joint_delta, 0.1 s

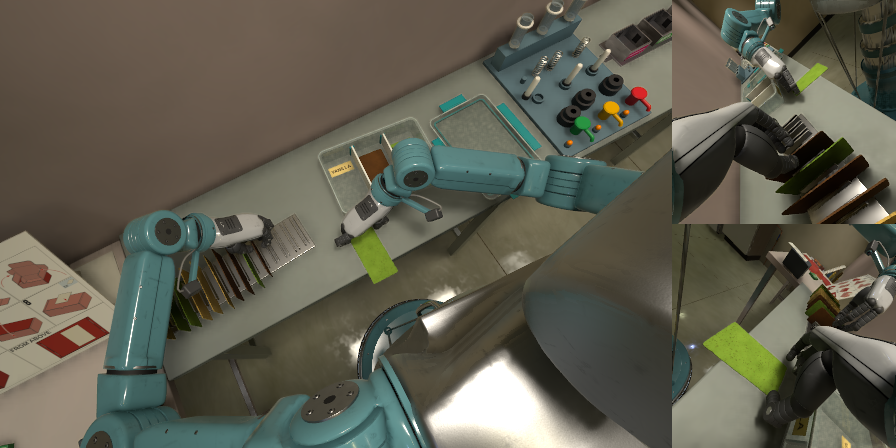R joints 41 8 -62 95 52 -71 -29, 353 90 13, 0 -1 -100, -6 100 -1, 36, tips 16 12 112, 15 82 113, 6 44 74. L joints 28 61 -29 102 96 -73 -64, 405 300 70, 0 0 -100, -12 99 0, 15, tips 15 -32 124, 21 -62 126, 4 -62 125. Torso joints 311. Base. Camera 134 204 786, 32 -9 -94, -40 -91 -5

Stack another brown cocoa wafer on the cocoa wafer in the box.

R492501497487496515490499t500500500i500500500m500500500 L492499500492500505488501t500500500i500499499m500500500 B500500500
